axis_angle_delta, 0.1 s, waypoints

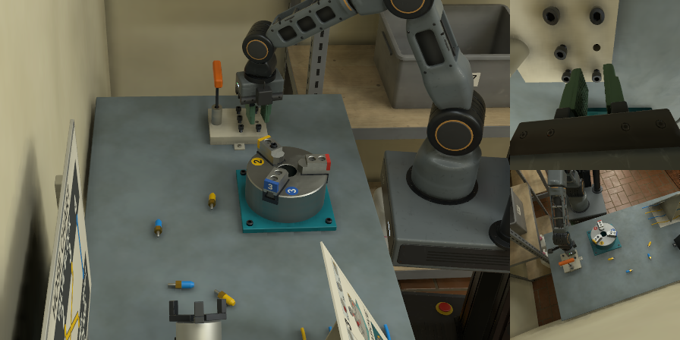R 477 -100 61, 0 0 -100, -95 -30 0, 23. Base. Camera 469 1470 1162, 0 -78 -63, -100 -4 5

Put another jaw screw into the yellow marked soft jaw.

position: 0.0 -0.1 -1.2
base: 0.0 0.0 0.0
